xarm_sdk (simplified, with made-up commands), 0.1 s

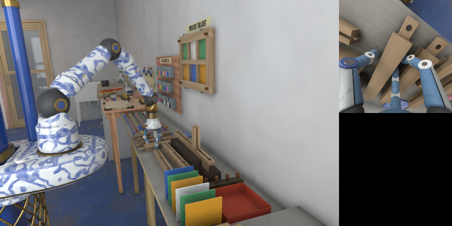R 476 260 820, 0 0 -100, -2 100 0, 45, tips 0 -50 147, 18 11 147, -18 10 147. Base. Camera 231 -914 1263, 27 94 -22, 96 -29 -4
arm.set_servo_cartesian([475.6, 259.6, 820.4, 179.9, 0.3, -178.8])
arm.set_gripper_position(270)
arm.move_thumb(0.0, -50.0, 146.5)
arm.move_index(18.1, 10.6, 146.7)
arm.move_middle(-17.9, 10.2, 146.5)
base.move(0.0, 0.0, 0.0)

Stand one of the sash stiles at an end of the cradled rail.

arm.set_servo_cartesian([475.1, 259.5, 820.4, 180.0, 0.2, -178.8])
arm.set_gripper_position(252)
arm.move_thumb(0.0, -47.0, 146.5)
arm.move_index(16.1, 8.6, 146.7)
arm.move_middle(-15.9, 9.2, 146.5)
base.move(0.0, -0.2, 0.0)
